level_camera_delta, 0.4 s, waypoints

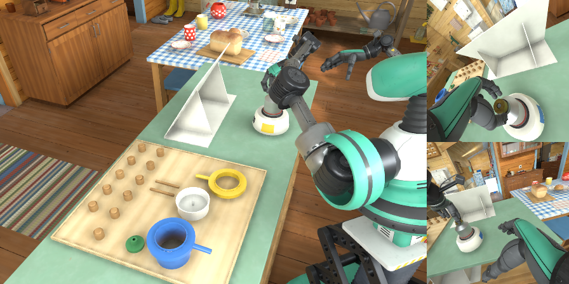R 507 656 1274, -57 65 -50, -68 -4 73, 96, tips 15 -12 123, 21 106 124, 4 106 125, -13 107 122, -28 104 102. L 242 677 1178, 0 100 1, 99 0 11, 40, tips 15 -19 124, 24 -74 125, 7 -74 125, -10 -40 66, -21 -39 59. Base. Camera 858, 0 63 78, 100 0 0

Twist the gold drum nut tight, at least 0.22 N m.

R500500500501500499500t500500500 L501501499500468500501t501501500m500500500r500500500l500500500 B500500500
